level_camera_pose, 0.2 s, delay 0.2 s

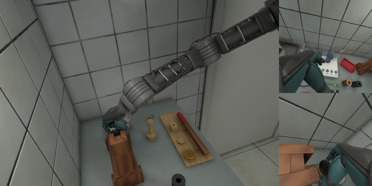R -134 479 456, 0 100 -1, -91 0 41, 30, tips 15 15 124, 15 76 125, 7 44 65, -10 41 57. L 192 266 12, -10 74 67, 75 -38 54, 96, tips 15 12 123, 21 -106 124, 4 -106 125, -13 -107 122. Base. Camera 648, -6 55 83, 99 10 0
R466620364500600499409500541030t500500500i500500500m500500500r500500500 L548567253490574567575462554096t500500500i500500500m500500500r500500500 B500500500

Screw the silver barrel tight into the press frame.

R467620364500600500447500585015t502517497i502484497m500501498r500502499
